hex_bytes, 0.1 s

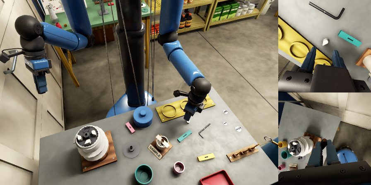R -398 485 400, -13 90 -41, -74 19 65, 15. L 232 739 414, 0 100 0, -60 0 -80, 44. Base. Camera 1620, -3 80 60, 100 3 0

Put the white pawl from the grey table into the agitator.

800800800800800800E5F80680E88F8017FF7ABA6B800800800
